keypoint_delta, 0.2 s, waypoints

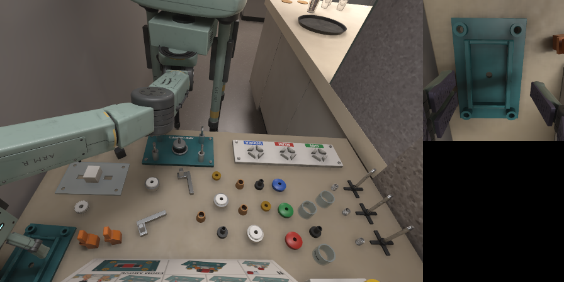R -338 484 130, 0 100 2, 100 0 -4, 84. Base. Camera 571, 7 73 68, 100 -9 0

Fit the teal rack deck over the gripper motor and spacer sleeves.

R494529494500501497500501497 B500500500
